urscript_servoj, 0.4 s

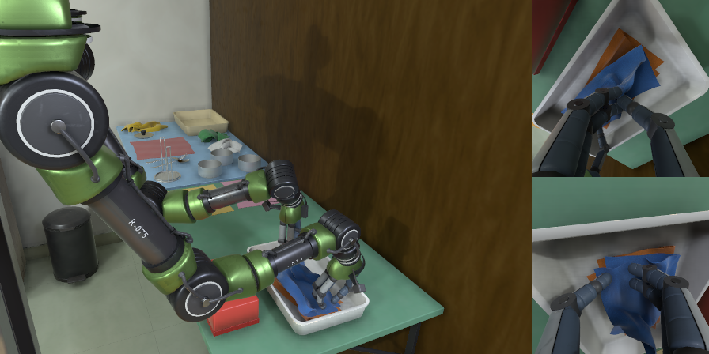R joints -9 22 76 4 -68 -168, 620 -103 828, -21 17 -96, -98 -1 21, 22, tips 0 -20 146, 12 19 147, -12 19 146. L joints -25 19 91 -32 -89 -121, 586 45 900, 0 -6 -100, 78 62 -4, 0, tips 0 4 145, 12 -7 148, -12 -2 146. Torso joints 643. Base. Camera 125 -785 1523, 38 83 -40, 91 -40 3
servoj([-0.1507, 0.3844, 1.3181, 0.0718, -1.1912, -2.9300]) # right
rq_move(210) # right
set_thumb([0.000, -0.020, 0.146]) # right
set_index([0.012, 0.019, 0.147]) # right
set_middle([-0.012, 0.019, 0.146]) # right
servoj([-0.4305, 0.3342, 1.5924, -0.5616, -1.5525, -2.1169]) # left
rq_move(255) # left
set_thumb([0.000, 0.004, 0.145]) # left
set_index([0.012, -0.007, 0.148]) # left
set_middle([-0.012, -0.002, 0.146]) # left
set_torso([0.643])
set_base([0.000, 0.000, 0.0000])

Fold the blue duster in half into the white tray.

servoj([-0.1508, 0.3849, 1.3150, 0.0716, -1.1908, -2.9297]) # right
rq_move(208) # right
set_thumb([0.000, -0.021, 0.146]) # right
servoj([-0.4575, 0.3198, 1.6379, -0.6642, -1.6998, -2.0023]) # left
rq_move(254) # left
set_thumb([0.000, -0.013, 0.136]) # left
set_index([0.012, 0.009, 0.140]) # left
set_middle([-0.012, 0.008, 0.141]) # left
set_base([0.000, 0.000, -0.0003])
